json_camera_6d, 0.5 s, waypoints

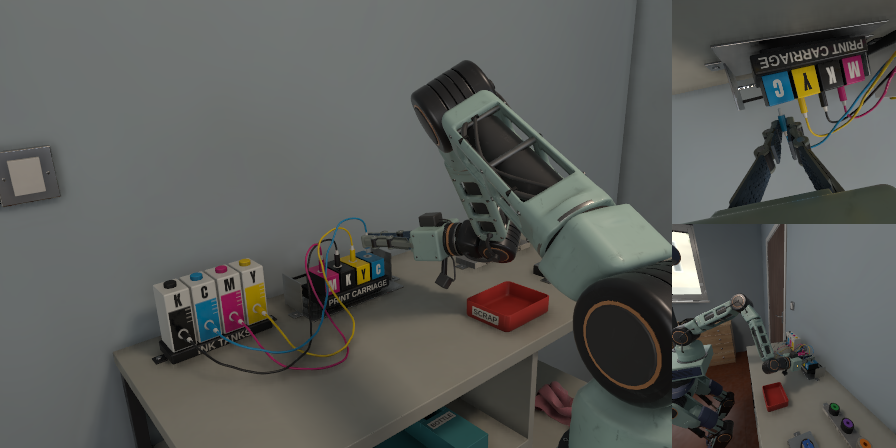R 79 34 1144, -77 2 64, -61 27 -74, 10. Base. Camera 496, -6 -95 -30
{"arm": {"position": [0.079, 0.034, 1.144], "rotation": [0.190, 0.963, 0.190, -0.614, 0.268, -0.743], "gripper": 0.010}, "base": [0.000, 0.000, 0.000]}

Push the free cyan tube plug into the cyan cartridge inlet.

{"arm": {"position": [0.083, 0.065, 1.152], "rotation": [0.222, 0.961, 0.163, -0.613, 0.268, -0.744], "gripper": 0.000}, "base": [0.000, 0.000, 0.000]}
